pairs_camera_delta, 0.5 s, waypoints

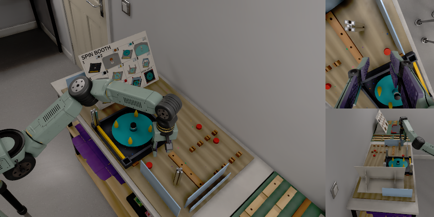R -6 160 971, -10 67 74, -98 8 -20, 41. Base. Camera 1023, 9 -67 -74

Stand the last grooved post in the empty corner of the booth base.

position x=+75 y=+55 z=-21 rotation rx=-0.5 ry=+5.1 rz=+4.8
